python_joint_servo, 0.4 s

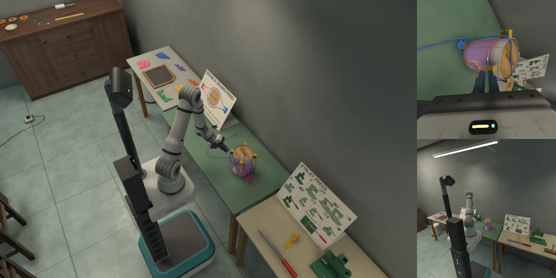R joints -30 36 134 -95 45 77, 488 70 189, 51 -51 -69, 48 -49 73, 8. Torso joints 611. Base. Camera -224 -936 1718, 33 57 -76, 86 -52 -2
arm.servo_j([-0.531, 0.630, 2.347, -1.667, 0.785, 1.350])
arm.gripper.move(0.008)
torso.move(0.611)
base.move(0.000, 0.000, 0.000)

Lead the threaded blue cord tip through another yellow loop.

arm.servo_j([-0.547, 0.654, 2.256, -1.580, 0.781, 1.251])
arm.gripper.move(0.009)
